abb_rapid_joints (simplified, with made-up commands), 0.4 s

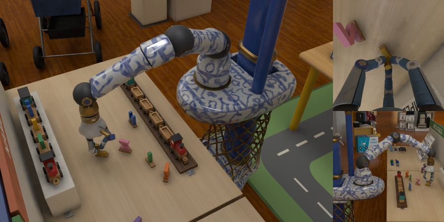R joints -34 55 -41 75 37 63 -5, 615 103 866, 0 -1 -100, 99 -10 0, 12, tips 0 -15 147, 11 6 147, -13 8 147. Torso joints 504. Base. Camera 765 905 1796, -34 -63 -70, -88 47 0
MoveAbsJ [-34.1,54.9,-41.3,75.2,36.6,63.4,-5.3], v10, fine, tool0;
g_MoveTo 11.9;
Set_thumb [0.0,-14.6,146.9];
Set_index [10.6,6.2,146.6];
Set_middle [-12.7,7.7,146.9];
Set_torso [504.2];
Set_base [0.0,0.0,0.0];

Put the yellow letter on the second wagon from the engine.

g_MoveTo 0.0;
Set_thumb [0.0,-7.5,144.6];
Set_index [7.6,4.3,144.2];
Set_middle [-5.0,2.6,143.9];
Set_base [0.0,-0.1,0.0];
